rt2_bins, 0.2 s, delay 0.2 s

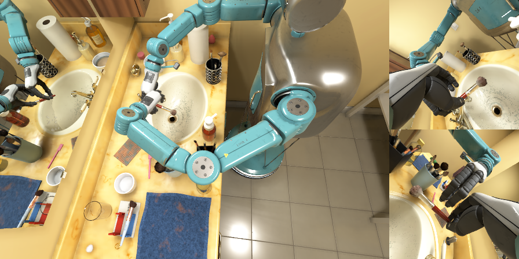R 593 129 172, 23 21 -95, 13 96 25, 3, tips 15 37 124, 20 56 125, 5 55 125. L 543 159 194, 10 -33 -94, 29 91 -29, 28, tips 15 -25 125, 22 -68 125, 4 -68 125. Base. Camera 274 541 859, 14 -40 -91, -98 -15 -8

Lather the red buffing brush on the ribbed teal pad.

0 128 128 128 128 128 128 255 128 128 128 128 128 128 128 128 128 128 128 128 128 128 128 180 128 128 128 128 128 128 128 128 128 128 128 128
